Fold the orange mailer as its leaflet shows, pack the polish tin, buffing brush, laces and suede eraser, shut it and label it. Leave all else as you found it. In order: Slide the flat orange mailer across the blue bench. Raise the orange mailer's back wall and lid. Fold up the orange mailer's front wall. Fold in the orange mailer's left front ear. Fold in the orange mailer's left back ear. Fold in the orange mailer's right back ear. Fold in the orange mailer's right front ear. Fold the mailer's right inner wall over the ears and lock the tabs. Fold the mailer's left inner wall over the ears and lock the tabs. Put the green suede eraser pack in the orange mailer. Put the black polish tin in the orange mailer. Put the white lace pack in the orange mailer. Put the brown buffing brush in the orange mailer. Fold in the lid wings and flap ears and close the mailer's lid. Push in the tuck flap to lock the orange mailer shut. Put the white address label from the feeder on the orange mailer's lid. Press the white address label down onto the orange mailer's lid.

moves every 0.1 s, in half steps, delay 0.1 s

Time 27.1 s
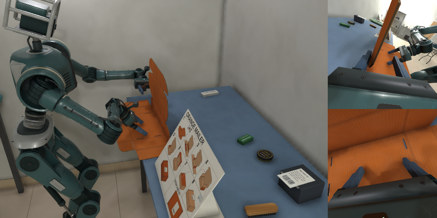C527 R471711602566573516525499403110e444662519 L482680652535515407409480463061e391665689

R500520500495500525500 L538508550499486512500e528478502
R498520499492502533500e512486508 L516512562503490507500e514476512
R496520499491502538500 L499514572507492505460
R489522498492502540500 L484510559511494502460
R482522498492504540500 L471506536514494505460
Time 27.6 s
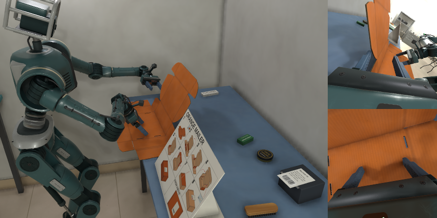C527 R471711602551585512525499403110e446659520 L489682666542519411415473454060e395660691

R476522496491504538500 L452498506518494505460
R476524496492504536500 L436492490522492507460
R477526494492502536500 L423490474526492511467
R477526494492502536500 L414492463529490510500e391456556
R475528495492502536500 L409500445532492510500e399438552
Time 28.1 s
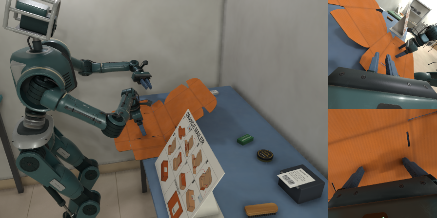C527 R468712602521598504523499403110e447657525 L472681667547540421421479443010e369656705

R476528496493502534500 L414514424532494510500
R479530495495502528500 L422526408529494510500
L427532401529494510500
L425534408526494508500
L420540416519494504500
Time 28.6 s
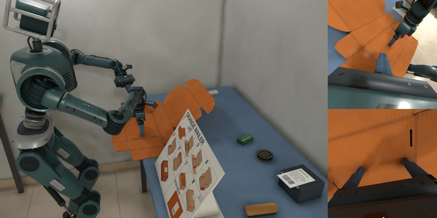C527 R466712602503600500522499402110e448656528 L452685648547562437426489434000e358645712

L412548430513492499500
R486528495500500507500 L406554443505492496500
L408560454500492493500
L419570466495492489500
L435574475491492489500
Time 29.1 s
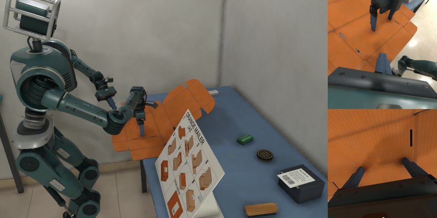C527 R466712602502600500522499402110e448656529 L426700629553566447431497428000e345646710

L452568484491492489500
L467552492494494491500
L482528498498496496500
L494510501
hold
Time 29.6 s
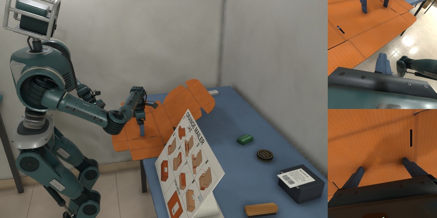C527 R466712602502600500522499402110e448656529 L416713626561558446435497424000e334651705

hold
hold
R487526494 L502504497
R489526485 L510518485
R492528473 L520534475
R498528464 L523536474
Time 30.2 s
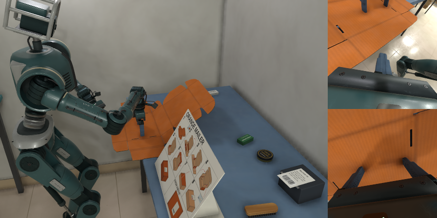C527 R466712601502600500522499402110e448657527 L417715624561559446435498424000e335657703

R502526462 L520530478
R500526471501502503500 L521516488
L518502498
L513490502
L511476502498500499500
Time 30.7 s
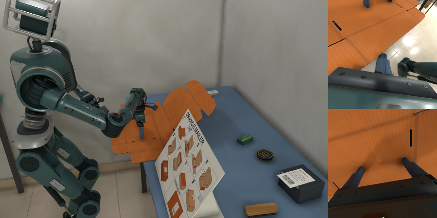C527 R466712597501600500522499402110e447657523 L421720621561559446435498424000e339662700

L513458502497500498500
L515444503497500498500
L522440503497498498500
L530440506
L540446508501498498500
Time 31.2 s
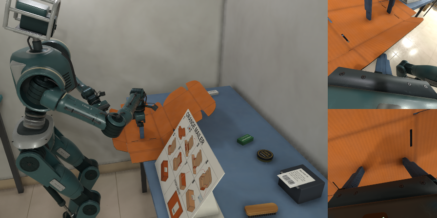C527 R466712596501600499521499402110e447657523 L425708621562557445436496423000e341658704

L549456509506498499500
L557468512509500501500
L563478514511502502500
L565492515511504505500
L565502515513504506500
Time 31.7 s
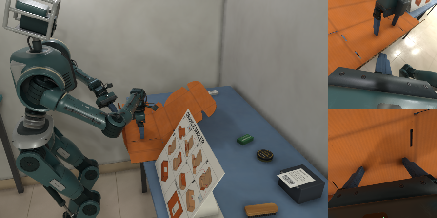C527 R466712596502600499521499402110e447657523 L437700624561560449436500423000e351658705

L557512512511502505500
L548516511511502505500
L529514508
L512508508
L487504515502502501500
